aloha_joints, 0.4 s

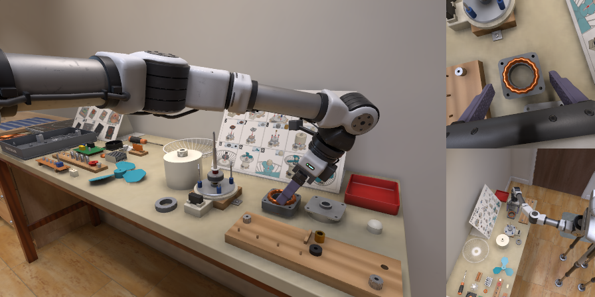R joints -4 88 102 59 103 103 -144, 834 -169 858, 1 50 -86, 100 -1 0, 94. Torso joints 658. Base. Camera 314 -320 1140, 79 52 -32, 54 -84 -3
[-0.062, 1.538, 1.786, 1.026, 1.795, 1.800, -2.518, 0.86, 0.658, 0.000, 0.000, 0.000]

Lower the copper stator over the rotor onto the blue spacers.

[-0.083, 1.508, 1.805, 1.032, 1.812, 1.769, -2.526, 0.86, 0.658, 0.000, 0.000, 0.000]
